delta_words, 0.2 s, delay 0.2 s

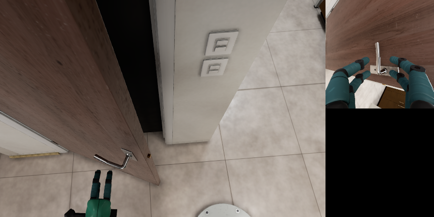R -220 798 90, -8 50 86, 20 -84 51, 46, tips 18 -31 147, 18 31 147, -18 31 147, -18 -31 147. Camera 1866, -3 92 40, 100 3 0

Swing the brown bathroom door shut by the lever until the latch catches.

R left 9 down 21 away 31 tipaway 0 close 12t500506500i500494500m500494500r500506500
